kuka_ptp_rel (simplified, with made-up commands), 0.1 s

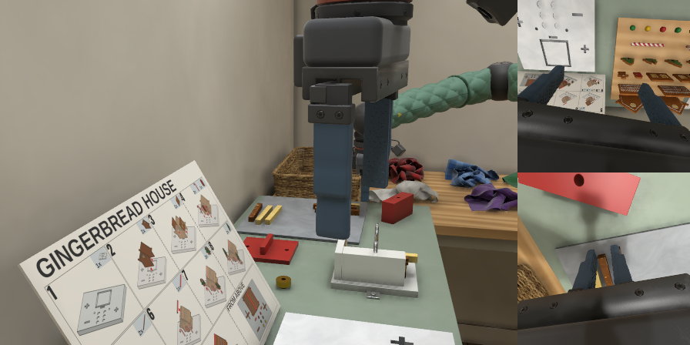R joints 93 55 -100 111 -92 82 -135, 721 -275 58, 0 0 -100, -19 98 0, 22. L joints 29 105 -13 114 109 -100 21, 519 631 348, 0 0 -100, 0 100 0, 110. Torso joints 623. Base. Camera 436 968 453, 42 -87 -25, -90 -43 -2

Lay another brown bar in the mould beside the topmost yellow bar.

R: PTP_REL {A1 -0.05, A2 -0.02, A3 0.00, A4 -0.11, A5 -0.03, A6 -0.03, A7 -0.09}
